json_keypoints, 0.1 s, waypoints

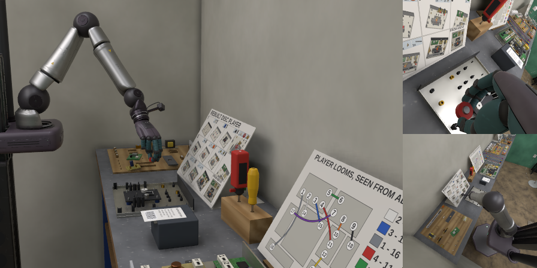R 478 -222 939, 0 -1 -100, 33 -94 1, 22, tips 16 27 125, 24 65 126, 6 63 125, -10 43 55, -22 42 51. Base. Camera 225 -1802 1368, 26 94 -21, 96 -26 1
{"arm": {"points": [477.9, -220.9, 1059.4, 470.8, -202.1, 939.2, 484.8, -242.0, 939.6], "thumb": [15.7, 26.7, 124.7], "index": [24.1, 64.6, 126.1], "middle": [6.5, 63.3, 125.3], "ring": [-10.2, 42.8, 55.5], "little": [-22.0, 42.2, 50.6]}, "base": [0.0, 0.0, 0.000]}

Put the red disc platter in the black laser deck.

{"arm": {"points": [425.0, -317.4, 1035.1, 420.9, -305.3, 915.0, 428.6, -332.2, 915.3], "thumb": [17.1, 42.9, 120.5], "index": [22.7, 56.2, 123.5], "middle": [6.0, 56.7, 122.6], "ring": [-10.4, 43.0, 55.2], "little": [-21.5, 41.8, 51.0]}, "base": [0.1, 0.0, 0.000]}
